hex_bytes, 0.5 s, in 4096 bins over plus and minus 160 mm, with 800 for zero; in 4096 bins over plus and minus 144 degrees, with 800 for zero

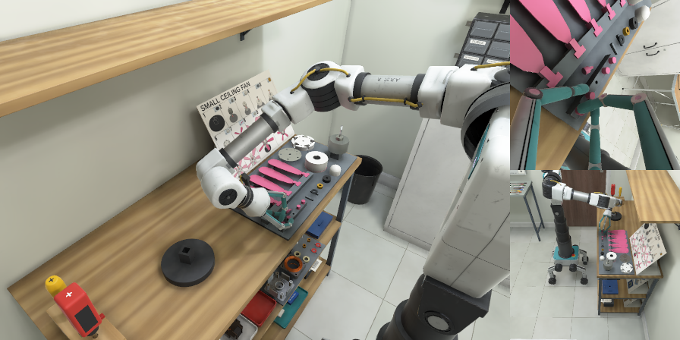R 99 701 677, 62 69 37, 78 -48 -41, 26, tips 0 -18 199, -19 -11 173, -15 9 199. Base. Camera 1544, 0 61 79, 100 0 0

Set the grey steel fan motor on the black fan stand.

C9699E8BC7D976493B87A8006A38019D290B8686D08B5802800800800
